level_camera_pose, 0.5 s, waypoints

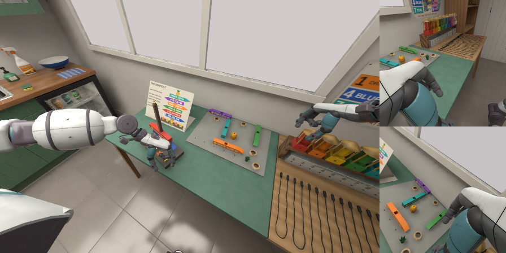R 484 392 362, -18 98 -1, 4 2 100, 34, tips 22 20 153, 22 95 155, 8 54 93. L -122 560 288, 13 87 -48, -96 -1 -27, 35, tips 21 -20 153, 21 -96 154, 9 -55 93. Base. Head 12 46. Camera 750, 0 71 70, 100 0 0
R621598341482598499504502600034t500500500i500500500m500500500 L470640322513587452404499473035t500500500i500500500m500500500 B500500500 E500500

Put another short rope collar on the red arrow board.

R616645341463593499501501600034m500500499 Lt500499500
